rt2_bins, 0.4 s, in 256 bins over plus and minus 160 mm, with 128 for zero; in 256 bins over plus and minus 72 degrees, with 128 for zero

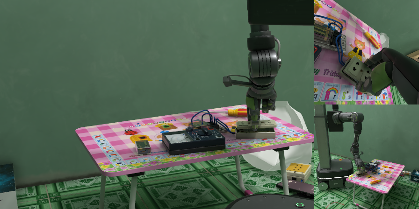R 259 -420 337, 0 0 -100, 35 -94 0, 46, tips 16 18 113, 25 80 114, 7 80 114, -12 48 55, -26 45 51. Camera -175 918 766, 47 -85 -26, -88 -47 -5

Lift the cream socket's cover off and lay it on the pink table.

0 128 128 140 128 128 128 162 129 129 128 128 128 128 128 128 128 128 128 128 128 128 128
